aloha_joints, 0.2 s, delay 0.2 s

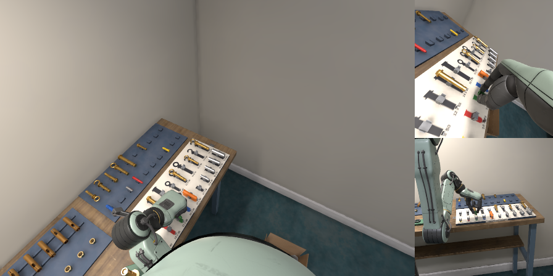R joints -64 -11 136 -43 -111 61, 329 215 60, 5 -2 -100, 95 -29 5, 0, tips 20 42 149, 22 68 151, 8 54 78, -13 51 69. Torso joints 663. Base. Camera 105 21 790, 63 18 -76, 27 -96 0
[-1.122, -0.192, 2.365, -0.748, -1.933, 1.058, 0.00, 0.020, 0.042, 0.149, 0.022, 0.068, 0.151, 0.008, 0.054, 0.078, -0.013, 0.051, 0.069, 0.663, 0.000, 0.000, 0.000]

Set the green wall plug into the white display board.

[-1.126, -0.198, 2.320, -0.750, -1.922, 1.126, 0.00, 0.021, 0.048, 0.147, 0.022, 0.063, 0.149, 0.008, 0.054, 0.078, -0.013, 0.051, 0.070, 0.663, 0.000, 0.000, 0.000]
